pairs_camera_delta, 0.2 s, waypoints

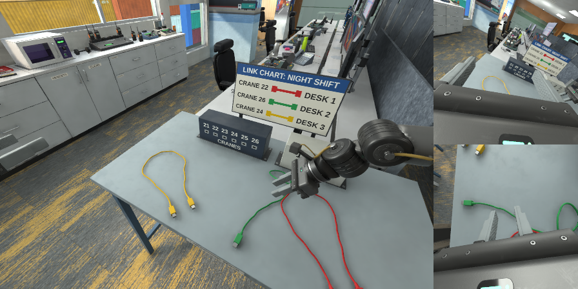R 189 136 581, -58 50 64, 29 -61 74, 33. L -400 -4 382, 36 -54 76, 92 7 -38, 110. Base. Camera 1454, 0 -77 -64

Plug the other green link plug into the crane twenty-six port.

R: position x=-22 y=+15 z=-8 rotation rx=+0.6 ry=-12.7 rz=-7.0 | L: position x=+0 y=+0 z=+0 | base forward=+0 left=+0 turn_left=+0.0
